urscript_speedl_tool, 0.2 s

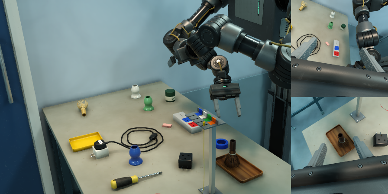R 280 622 1232, 4 67 -74, -100 0 -5, 68. L 121 404 1276, -18 50 85, 93 -20 31, 110. Camera 1611, -2 40 92, 100 6 0

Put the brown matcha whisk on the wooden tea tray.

speedl(in_tool([0.015, -0.003, -0.064, 0.00, 0.00, 0.00]), a=5) # right
rq_move(97) # right
speedl(in_tool([0.000, 0.000, 0.000, 0.00, 0.00, 0.00]), a=5) # left
rq_move(0) # left
